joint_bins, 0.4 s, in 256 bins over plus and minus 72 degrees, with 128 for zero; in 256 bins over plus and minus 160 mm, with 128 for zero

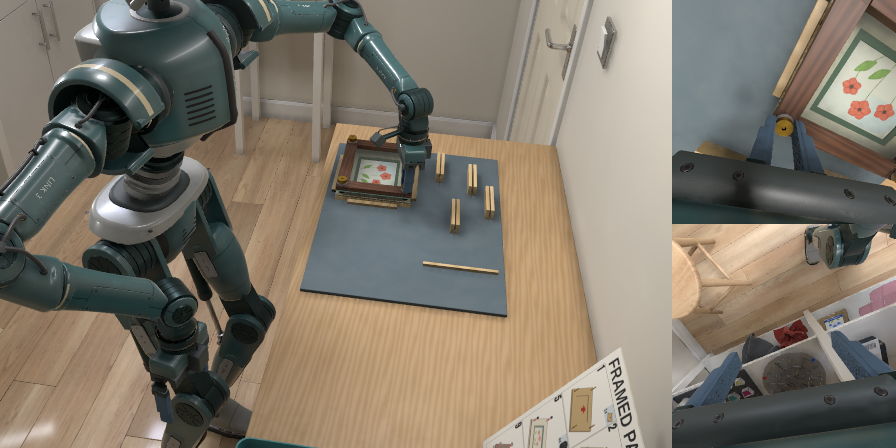R joints 72 86 -124 129 -130 54 -123, 222 -352 16, 0 -1 -100, 1 100 -1, 110. L joints 66 63 -88 100 -105 72 -116, 428 330 67, 0 -1 -100, -43 90 -1, 21. Torso joints 461. Base. Camera 702 -1020 1003, -25 75 -61, 94 34 4

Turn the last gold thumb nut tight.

128 128 128 128 128 128 128 255 128 128 128 128 128 128 116 0 128 128 128 128
